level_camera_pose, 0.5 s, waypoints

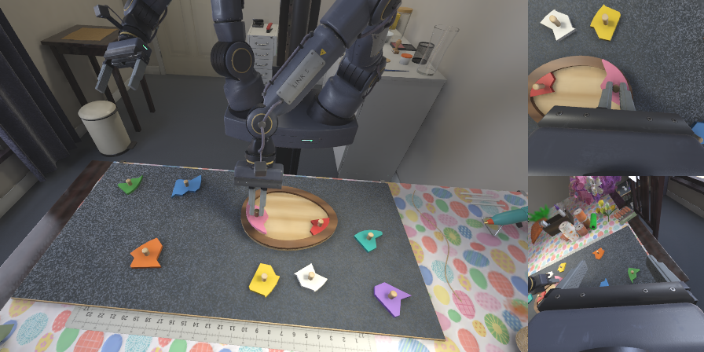R -366 299 614, -16 52 -84, -91 25 32, 110. L -4 507 385, -4 92 -38, -100 0 9, 13. Base. Camera 593, 2 71 71, 100 -3 0
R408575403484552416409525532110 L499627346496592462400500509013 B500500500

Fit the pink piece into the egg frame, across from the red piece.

L501629350498592462400500505000
